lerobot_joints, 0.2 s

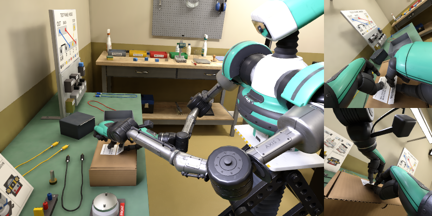R joints 30 32 -68 108 -53 -83 102, 517 -103 86, 78 -12 -61, 55 -33 77, 0, tips 17 39 124, 19 53 126, 7 45 63, -10 43 56, -22 42 51. L joints 62 16 -70 72 80 -32 -24, 575 -121 92, 19 -36 -92, -42 82 -40, 9, tips 15 -30 124, 15 -64 125, 6 -44 75, -10 -40 66, -21 -39 60. Torso joints 313. Base. Camera 511 679 570, -15 -91 -38, -99 14 6
{"right_j1.pos": 29.6, "right_j2.pos": 31.8, "right_j3.pos": -68.0, "right_j4.pos": 108.0, "right_j5.pos": -52.9, "right_j6.pos": -82.8, "right_j7.pos": 102.3, "right_grip.pos": 0, "right_thumb_x.pos": 16.5, "right_thumb_y.pos": 39.4, "right_thumb_z.pos": 123.6, "right_index_x.pos": 18.7, "right_index_y.pos": 53.4, "right_index_z.pos": 125.5, "right_middle_x.pos": 6.7, "right_middle_y.pos": 44.7, "right_middle_z.pos": 62.7, "right_ring_x.pos": -10.0, "right_ring_y.pos": 43.2, "right_ring_z.pos": 55.7, "right_little_x.pos": -21.8, "right_little_y.pos": 41.5, "right_little_z.pos": 50.7, "left_j1.pos": 62.4, "left_j2.pos": 16.3, "left_j3.pos": -69.8, "left_j4.pos": 71.9, "left_j5.pos": 79.7, "left_j6.pos": -31.6, "left_j7.pos": -24.5, "left_grip.pos": 9, "left_thumb_x.pos": 15.0, "left_thumb_y.pos": -30.1, "left_thumb_z.pos": 124.0, "left_index_x.pos": 15.3, "left_index_y.pos": -64.1, "left_index_z.pos": 125.1, "left_middle_x.pos": 6.3, "left_middle_y.pos": -43.5, "left_middle_z.pos": 74.6, "left_ring_x.pos": -9.7, "left_ring_y.pos": -40.4, "left_ring_z.pos": 66.2, "left_little_x.pos": -21.3, "left_little_y.pos": -39.3, "left_little_z.pos": 59.5, "t1.pos": 312.7, "forward.pos": 0.0, "left.pos": 0.0, "turn_left.pos": 0.0}

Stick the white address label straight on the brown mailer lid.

{"right_j1.pos": 29.6, "right_j2.pos": 31.8, "right_j3.pos": -68.0, "right_j4.pos": 108.1, "right_j5.pos": -52.9, "right_j6.pos": -82.9, "right_j7.pos": 102.2, "right_grip.pos": 7, "right_thumb_x.pos": 15.5, "right_thumb_y.pos": 28.4, "right_thumb_z.pos": 124.6, "right_index_x.pos": 16.7, "right_index_y.pos": 61.4, "right_index_z.pos": 125.5, "right_middle_x.pos": 6.8, "right_middle_y.pos": 43.7, "right_middle_z.pos": 68.7, "right_ring_x.pos": -10.0, "right_ring_y.pos": 42.2, "right_ring_z.pos": 57.7, "right_little_x.pos": -21.3, "right_little_y.pos": 41.1, "right_little_z.pos": 51.4, "left_j1.pos": 62.2, "left_j2.pos": 16.4, "left_j3.pos": -69.8, "left_j4.pos": 72.1, "left_j5.pos": 79.6, "left_j6.pos": -31.5, "left_j7.pos": -24.5, "left_grip.pos": 12, "left_thumb_x.pos": 16.0, "left_thumb_y.pos": -27.5, "left_thumb_z.pos": 124.4, "left_index_x.pos": 14.6, "left_index_y.pos": -64.1, "left_index_z.pos": 125.3, "left_middle_x.pos": 6.3, "left_middle_y.pos": -43.4, "left_middle_z.pos": 74.8, "left_ring_x.pos": -10.2, "left_ring_y.pos": -40.4, "left_ring_z.pos": 66.2, "left_little_x.pos": -20.9, "left_little_y.pos": -38.5, "left_little_z.pos": 59.2, "t1.pos": 312.6, "forward.pos": 0.0, "left.pos": 0.0, "turn_left.pos": 0.0}
